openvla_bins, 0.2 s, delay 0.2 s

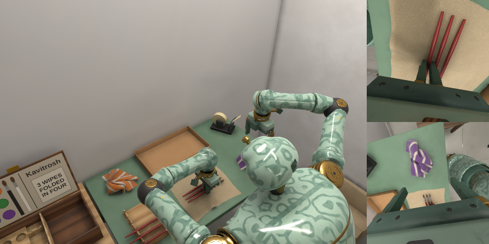R 326 74 1286, 3 77 63, 57 51 -64, 110. L 105 306 1312, 4 77 64, -58 -50 64, 9. Base. Camera 1087, -4 -77 -64

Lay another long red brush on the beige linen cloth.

128 128 128 128 128 128 255 127 127 129 128 128 128 16 128 128 128
